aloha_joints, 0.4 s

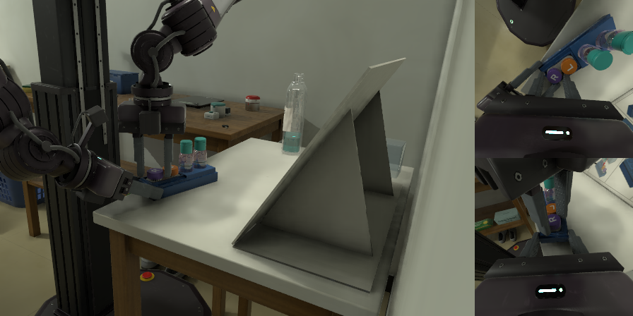R joints 17 45 -101 66 17 37 -151, 239 -136 18, 20 86 -47, 97 -23 0, 57. L joints 27 -5 -85 62 -55 -57 79, 246 -118 49, 0 0 -100, 82 57 0, 37. Torso joints 930. Base. Camera 691 -599 289, -47 83 -31, 86 51 5
[0.476, -0.080, -1.485, 1.084, -0.951, -0.991, 1.373, 0.34, 0.293, 0.784, -1.755, 1.155, 0.298, 0.645, -2.638, 0.52, 0.930, 0.000, 0.000, 0.000]

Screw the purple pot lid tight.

[0.477, -0.079, -1.489, 1.086, -0.947, -0.991, 1.372, 0.00, 0.293, 0.781, -1.755, 1.152, 0.296, 0.646, -2.638, 0.43, 0.930, 0.000, 0.000, 0.000]
